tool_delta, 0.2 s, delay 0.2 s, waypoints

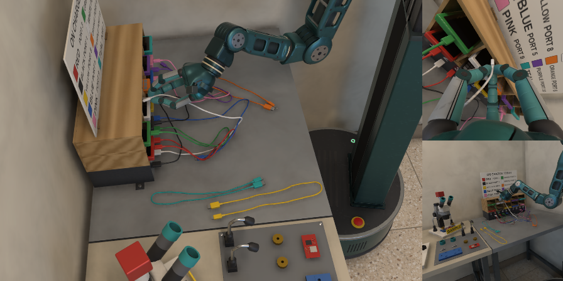R -197 860 840, -94 34 -8, -25 -47 85, 2, tips 0 -10 153, 9 5 153, -7 4 153. Base. Camera 1058, -5 78 62, 100 6 0

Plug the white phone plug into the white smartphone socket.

R500500500501500500499t500509495i491495495m500500500 B500500500
